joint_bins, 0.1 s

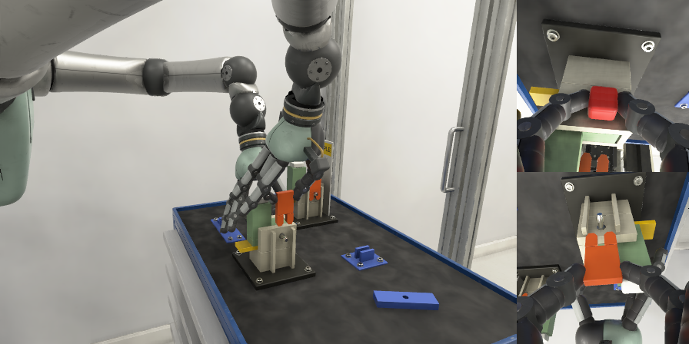R joints 121 52 -116 117 -61 22 -15, 495 -179 160, 5 33 -94, -99 13 -1, 25, tips 0 -22 144, 23 85 143, 0 21 146, -23 83 144. L joints 85 16 -86 91 -68 6 -20, 508 -98 79, -7 -44 -89, 99 -10 -2, 17, tips 0 19 144, 23 -82 144, 0 -16 146, -23 -82 144. Torso joints 820. Base. Camera 160 -670 370, 48 83 -27, 87 -50 0

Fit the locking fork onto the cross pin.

126 128 128 126 129 130 124 21 128 128 128 128 128 128 128 128 128 128 128 128 128 128 128 128 128 128 128 5 128 128 128 128 128 128 128 128 128 128 128 128 128 128 128 128
